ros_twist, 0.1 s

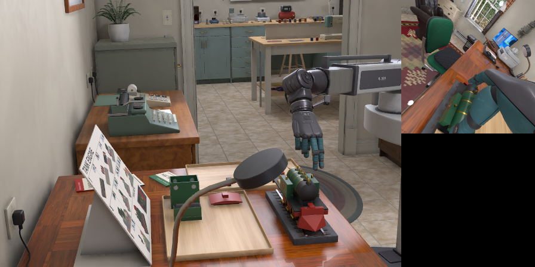R 556 370 180, 0 1 -100, 14 99 1, 93, tips 15 -10 122, 24 103 119, 6 105 123, -8 32 79, -18 32 71. Base. Camera 1175 1698 659, -21 -94 -26, -97 23 -3

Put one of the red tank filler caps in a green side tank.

twist: {linear: {x: 0.001, y: -0.087, z: 0.037}, angular: {x: 0.00, y: 0.00, z: 0.00}}
gripper: {position: 0.086}
thumb: {thumb_x: 0.000, thumb_y: 0.031, thumb_z: 0.000}
index: {index_x: 0.000, index_y: -0.031, index_z: 0.006}
middle: {middle_x: 0.002, middle_y: -0.026, middle_z: -0.004}
ring: {ring_x: 0.000, ring_y: 0.000, ring_z: 0.000}
little: {little_x: 0.000, little_y: 0.000, little_z: 0.000}
cmd_vel: {linear: {x: 0.000, y: 0.000}, angular: {z: 0.00}}
